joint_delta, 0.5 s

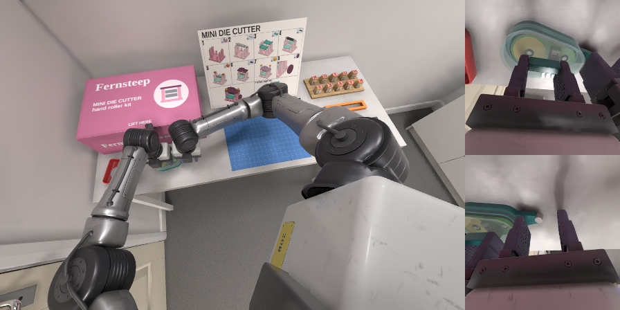R joints 37 44 -57 112 52 -89 113, 451 -213 32, 10 7 -99, -84 -53 -12, 42. L joints 70 -10 -92 57 72 -80 11, 525 -153 50, 1 -1 -100, -85 -53 0, 39. Torso joints 432. Base. Camera 185 -52 677, 16 -35 -92, -91 -42 0

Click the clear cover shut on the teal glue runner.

R487491492478483519492500 L498502497502495499502461 T498 B500500500
